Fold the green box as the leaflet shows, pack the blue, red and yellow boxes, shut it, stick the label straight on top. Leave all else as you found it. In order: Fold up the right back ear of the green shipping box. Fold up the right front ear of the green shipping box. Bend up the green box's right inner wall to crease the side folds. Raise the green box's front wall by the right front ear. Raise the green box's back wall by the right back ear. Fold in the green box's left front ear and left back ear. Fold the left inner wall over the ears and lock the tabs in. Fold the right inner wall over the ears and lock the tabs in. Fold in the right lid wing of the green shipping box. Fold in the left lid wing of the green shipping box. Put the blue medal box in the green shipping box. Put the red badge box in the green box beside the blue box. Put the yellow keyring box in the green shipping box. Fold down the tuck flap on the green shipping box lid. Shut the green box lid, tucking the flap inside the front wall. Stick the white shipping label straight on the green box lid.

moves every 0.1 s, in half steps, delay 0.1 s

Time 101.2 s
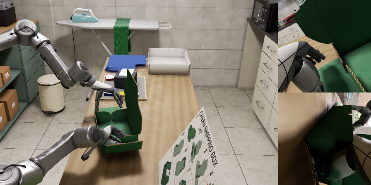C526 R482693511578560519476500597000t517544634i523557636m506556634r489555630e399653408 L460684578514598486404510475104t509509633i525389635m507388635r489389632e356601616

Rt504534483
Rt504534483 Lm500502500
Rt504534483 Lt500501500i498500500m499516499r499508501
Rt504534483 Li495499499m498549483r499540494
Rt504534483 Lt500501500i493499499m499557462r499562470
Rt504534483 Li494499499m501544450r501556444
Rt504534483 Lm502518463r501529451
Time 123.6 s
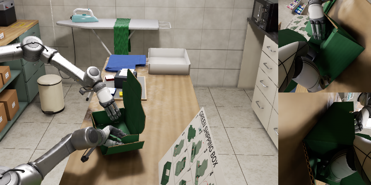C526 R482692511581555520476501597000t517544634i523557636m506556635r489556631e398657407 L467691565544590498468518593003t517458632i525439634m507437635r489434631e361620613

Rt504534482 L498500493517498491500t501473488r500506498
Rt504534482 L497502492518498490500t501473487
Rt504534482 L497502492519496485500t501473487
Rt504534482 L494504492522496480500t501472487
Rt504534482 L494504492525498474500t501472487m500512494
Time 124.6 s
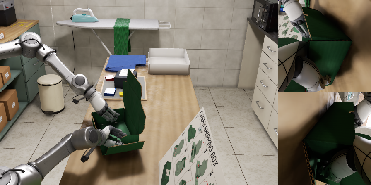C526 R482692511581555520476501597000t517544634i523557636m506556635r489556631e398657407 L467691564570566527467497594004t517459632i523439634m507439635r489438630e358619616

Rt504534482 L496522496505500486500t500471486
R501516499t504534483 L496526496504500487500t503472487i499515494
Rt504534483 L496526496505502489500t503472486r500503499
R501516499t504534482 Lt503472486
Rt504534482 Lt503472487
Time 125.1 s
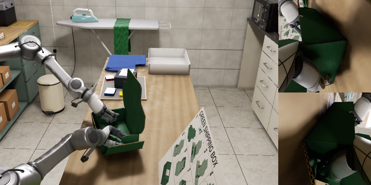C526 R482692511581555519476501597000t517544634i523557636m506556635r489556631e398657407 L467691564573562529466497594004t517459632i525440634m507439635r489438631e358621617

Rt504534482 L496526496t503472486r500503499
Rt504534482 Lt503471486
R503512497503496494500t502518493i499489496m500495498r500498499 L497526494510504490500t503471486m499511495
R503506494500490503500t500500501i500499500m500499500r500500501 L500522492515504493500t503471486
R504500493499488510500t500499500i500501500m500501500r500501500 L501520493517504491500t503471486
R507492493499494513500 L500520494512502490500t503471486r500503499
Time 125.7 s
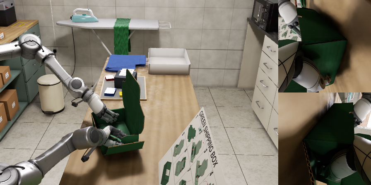C526 R482692511578559522472501596000t517542635i524558636m506557635r489556631e401648407 L467692564573561531467492594004t517460633i525440634m506440635r489440630e359617614

R504472496498498514500t500500499i499501500m500502500r500502500 Lt503471486
R500440497496500516500r500502500e519408507 Lt503471486
R496418499495500517500t499496499i499505499m500505500r500506500 Lt503471486
R494414497493500519500t499491499i501509499m500508500r500509500 Lt503471486
R496420499493500521500t498489500i501512500m500511500r500510500 Lt503471486
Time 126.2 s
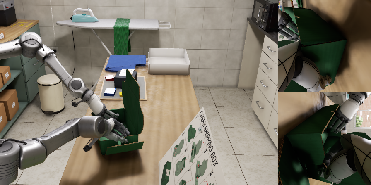C526 R482680510568570521471500596005t517539634i523561636m506561635r489561631e405626408 L467692564573560532467490594004t517460633i525440634m506440635r489440630e360616614

R500428500492500526500t498489501i501511500m500512500r500510500 Lt503471486
R500448503493498521500t499491501i501509500m501510500r500511500 Lt503471486
R500474503t499495500 Lt503471486
R500494500499500504500 Lt503471486
R501502499 Lt503471486
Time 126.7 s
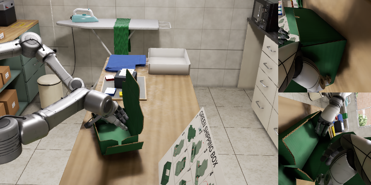C526 R482667510557580518470500595034t514526634i525576636m507576635r489576631e406617412 L467692564573560532467490594004t517460633i525440634m506440635r489440630e360616614

Lt503471486
Lt503471486
Lt503471486
Lt503471486
R500500497 Lt503471486
Lt503471486
Lt503471486
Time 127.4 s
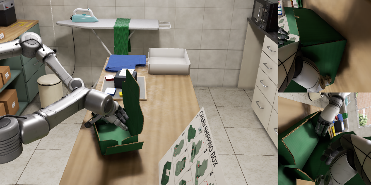C526 R482667509556581518470500596034t514526634i525576636m507576635r489577631e406618412 L467692564573560532467490594004t517460633i525440634m506440635r489440630e360616614

Lt503471486
Lt503471486
R503502491t500498500i500501500m500502500r500502500 Lt503471486
R513500457496504502500t499494500i500505500m500506500r500505500 Lt503471486
R525500419492506503500t499491500i500508500m500509500r500508500e491490472 Lt503471486
R530498399490508504500t499491500i500509500m500509500r500508500 Lt503471486
R531498395490508504500 Lt503471486
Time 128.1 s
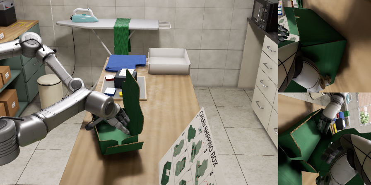C526 R485667498556582513473503596047t513519634i525583636m507583635r489583631e404616406 L467692564573560532467490594004t517460633i525440634m506440635r489440630e360616614

R533500396489508506500 Lt503471486
R533498399487508505500e492492482 Lt503471486
R533500399489508503500e495492485 Lt503471486
R530508404490508504500e493498487 Lt503470486
R518544440493506504500 Lt503471486
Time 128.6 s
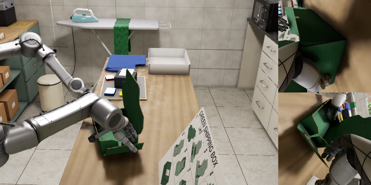C526 R493667469553585501480511597056t513515634i525587636m507587635r489587631e401615398 L467692564573560532467490594004t517460633i525440634m506440635r489440630e360616614

R504572487 Lt503470486
R491550533497502500500 Lt503470486
R482504560 Lt503470486
R479470563 Lt503470486
R483458556e511472527 Lt503470486
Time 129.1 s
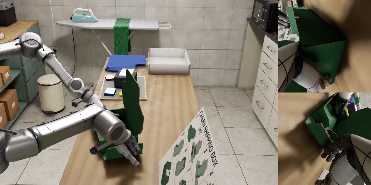C526 R492675472552586498482513598055t513515634i525587636m506585635r489587631e402617401 L467692564574560532467490594004t517460633i525440634m506440635r489440630e360616614

R484458551 Lt503470486
R484464551m500502501 Lt503470486
R483472553 Lt503470486
R483474553 Lt503470486
R483480556 Lt503470486
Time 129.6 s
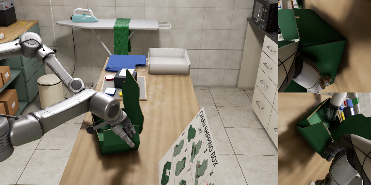C526 R488666485552586498482514597056t513515634i525587636m507588636r489587631e404612406 L467692564573560532467490594004t517460633i525440634m506440635r489440630e360616614

R480482561e512484539 Lt503470486
R480490564 Lt503470486
R479496566m500500499 Lt503470486
R482510560 Lt503470486
R482520554m500500499 Lt503470486
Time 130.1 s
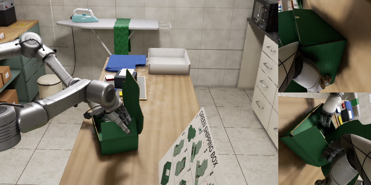C526 R484663501552586497482514597056t513515634i525587636m506587635r489587631e406610415 L467692564573560532467490594004t517460633i525440634m506440635r489440630e360616614

R486528544 Lt503470486
R488534536 Lt503470486
R492538526 Lt503470486
R493542519i501505500 Lt503470486
R497540511i501506500 Lt503470486
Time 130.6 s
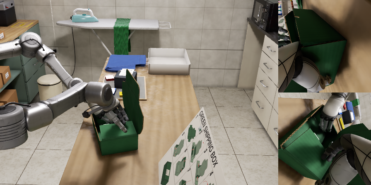C526 R481671511551586497482514597054t513515634i524583635m506587635r489587631e408614421 L467692564574560532467490594004t517460633i525440634m506440635r489440630e360616614

R499538507i501506500e502516510 Lt503470486
R500524500i501505500 Lt503470486
R500510497 Lt503470486
Lt503470486
R500502500i501501501m500500501 Lt503470486
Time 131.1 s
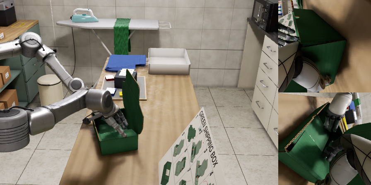C526 R480677512552586498482513597057t513515634i525589635m506587635r489587631e408616421 L467692564573560532467490594004t517460633i525440634m506440635r489440630e360616614

R503504500499498501500t500502500i500499500m500499500r500499500 Lt503470486
R510514498500492506500t501505500i500495500m500496500r500495500 Lt503470486
R517524497503488511500m500495500 Lt503470486
R515530495505492513500t501504500i500495500r500495500 Lt503471486
R507528496503498511500t500499500i500495500m500496500r500495500 Lt503470486
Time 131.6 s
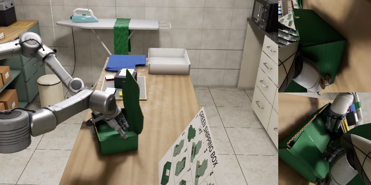C526 R482680512547588502476511596050t513518634i525586635m506583635r489582631e409620425 L467692564573560532467490594004t517460633i525440634m506440635r489440630e360616614

R503526497503500508500i500495500m500495500 Lt503470486
R503524497503500506500i500501500m500495500r500496500 Lt503470486
R503522494504500504500i500502500m500495500r500496500 Lt503470486
R501520493m500495500r500496500 Lt503470486
R503518491504500501500t500504500i500497500m500499500r500499500 Lt503470486
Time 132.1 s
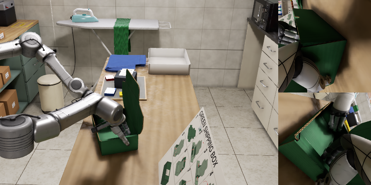C526 R483687511541591506475505597047t513517634i525584635m506577635r489576631e409625425 L467692564573560532467490594004t517460633i525440634m506440635r489440630e360616614

R503516491t500508500i500495500 Lt503470486
R503512491t500507500 Lt503470486
R501510493 Lt503470486
R503508491t500505499i500495499m500496499r500497500 Lt503470486
R504508490t500505499r500496500 Lt503470486
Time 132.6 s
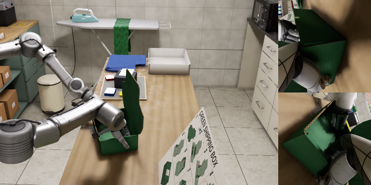C526 R483690510541591507475504597038t514524634i525580635m506577635r489576631e409628424 L467692564573560532467490594004t517460633i525440634m506440635r489440630e360616614

R503506491t500504500m500496500 Lt503470486
R503504491t500502500i500496500m500496500r500497500 Lt503470486
R501504493503500500500t500503500i500496500m500496500 Lt503470486
R503506494504500501500t500505499i499495500m500495499r500497500 Lt503470486
R504506493506500503500t500506499i499494499m500494499r500499500 Lt503471486
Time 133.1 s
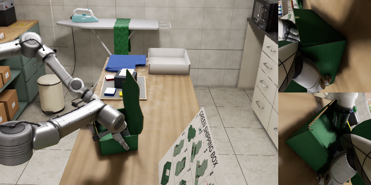C526 R484691508541591509474502597029t515530633i525576635m506574635r489571631e408629423 L467692564574560532467490594004t517460633i525440634m506440635r489440630e360616614

R504504493509502503500t500505499i499493499m500494499r500499500 Lt503471486
R503504491510502504500t499505499m500494499r500498500 Lt503471486
R504502490511500503500t499504499i500493499e500512497 Lt503471486
R504502490513500504500t499505498m500494498 Lt503471486
R504502490513502504500t499505498i499492498m500493498r500497499 Lt503471486
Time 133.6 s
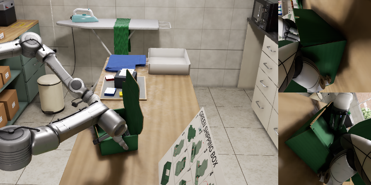C526 R484691508538591517474493596022t516536632i525575635m506573636r489571632e408632421 L467692564574560532467490594004t517460633i525440634m506440635r489440630e360616614

R505500491510502504500t500508498i499489498m500490498r500496499 Lt503471486
Rt500508498 Lt503471486
R504500493503500500500t500508498m499490497 Lt503471486
Rt500508497 Lt503471486
R504500493t500508498 Lt503471486
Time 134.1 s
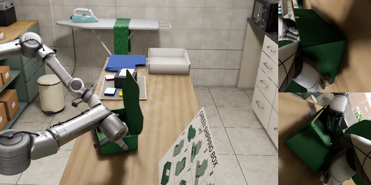C526 R484691508536590523474486596020t516537632i525573636m507572636r489571632e407634420 L467692564574560532467490594004t517460632i525440634m506440635r489440630e360616614

Rt500508498 Lt503471486
Rt500512496i498488496m500489496r500495498 Lt503471486
R504500493504502501500t500515495i498486496m500488496 Lt503471486
R504500493511502503500t501517494i498484495m500486495 Lt503471486
Rt501518494 Lt503471486
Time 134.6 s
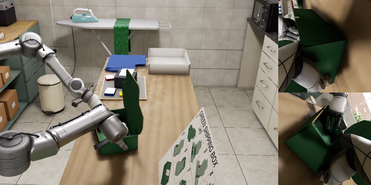C526 R484691508535590526474482595017t517538632i524571635m507571636r489570631e407636419 L467692564574560532467490594004t517460633i525440634m506440635r489440630e360616614

Rt501518494i499485496 Lt503471486
R501498499t501519493i499487496m499488496r500495499 Lt503471486
Rt501519492i499488496m499488496 Lt503471486
Rt501520491i498488496m499489496r500496499 Lt503471486
Rt501521491m499490496r500496499 Lt503471486
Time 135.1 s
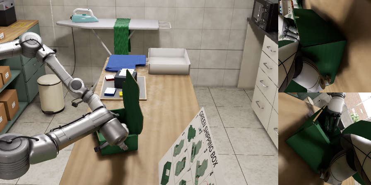C526 R484691507535589527475481595004t517542631i524562633m506564634r489567630e407636419 L467692564574560532468490594004t517460633i525440634m506440635r489440630e360616614

Rt501521491i499491497m500490497r500495499 Lt503471486
Rt501523490i499490496m500490496 Lt503471486
Rt501525489i499489496m500489496 Lt503471486
R497498503497502494500t501526488i498488496m499488495r500495498 Lt503471486
R496500504493502487500t501526488 Lt503471486
R496500504491502483500t501527488 Lt503471486
R496500502491504480500t501527487 Lt503471486
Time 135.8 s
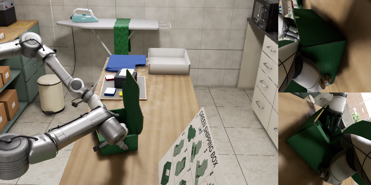C526 R484691507541588524474486596004t517542632i524561634m507562635r489565630e407634417 L467692564574560532467490594004t517460633i525440634m506440635r489440630e360616614

R496502502492504473500t501527487 Lt503471486
R496502502492504468500t501527487e497476477 Lt503471486
R494504500495502465500t501527487 Lt503471486
R494506500498500465500t501527487r499497499 Lt503471486
R493508502499500469500t501529487i499487495m499486494 Lt503471486
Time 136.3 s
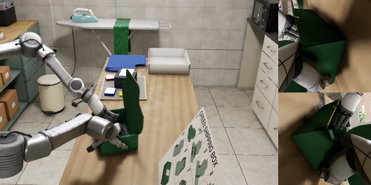C526 R484691507563576517475500597004t517542632i523561634m507562636r489564630e405630410 L467692564574560532467490594004t517460633i525440634m506440635r489440630e360616614

R493510502501498473500t501529486r500498500 Lt503471486
R494516500504498476500t501529486 Lt503471486
R496520499505500480500t501530486 Lt503471486
R496522499504500484500t501530485r500498500 Lt503471486
R496526499502500486500t503530486i498484494 Lt503471486
